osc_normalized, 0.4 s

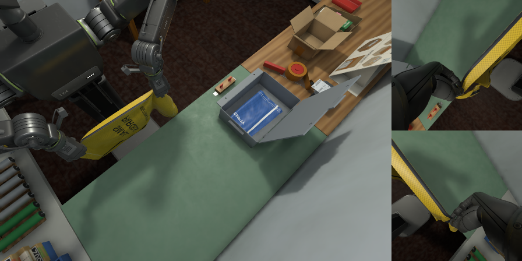R 338 -133 315, -53 -9 -84, 83 14 -54, 0, tips 13 32 103, 17 44 105, 3 43 104, -11 39 103, -23 41 92. L 343 211 317, -53 11 -84, -83 15 54, 1, tips 14 -34 103, 17 -47 105, 3 -47 105, -10 -43 102, -24 -44 92. Base. Camera 757 53 951, -26 23 -94, 68 74 -1

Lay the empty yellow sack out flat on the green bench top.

[0.366, -0.186, -0.380, 0.038, -0.231, 0.001, 1.00, 0.000, 0.000, 0.000, 0.000, 0.000, 0.000, 0.000, 0.000, 0.000, 0.000, 0.000, 0.000, 0.000, 0.000, 0.000, 0.366, -0.194, -0.384, -0.045, -0.232, -0.003, 1.00, 0.000, 0.000, 0.000, 0.000, 0.000, 0.000, 0.000, 0.000, 0.000, 0.000, 0.000, 0.000, 0.000, 0.000, 0.000, 0.000, 0.000, 0.000]
